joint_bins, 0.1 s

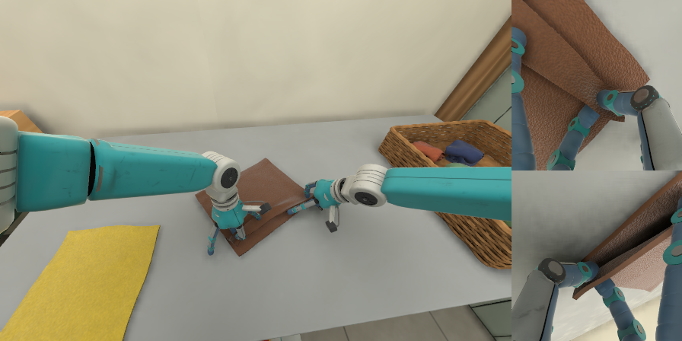R joints 28 31 -65 64 33 -22 21, 473 -216 18, 49 29 -82, 70 43 57, 0, tips 0 -7 120, 84 0 118, 0 4 118, -75 0 122. L joints 51 -4 -90 31 81 -55 78, 381 17 20, -14 -9 -99, -84 -51 17, 0, tips 0 9 120, 77 0 121, 0 -5 118, -76 0 122. Torso joints 675. Base. Head -7 46. Camera 156 -10 490, 69 -8 -72, -12 -99 0

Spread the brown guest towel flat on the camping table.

128 128 128 128 128 128 128 0 128 128 128 128 128 128 128 128 128 128 128 128 128 128 128 128 128 128 128 0 128 128 128 128 128 128 128 128 128 128 128 128 128 128 128 128 128 128
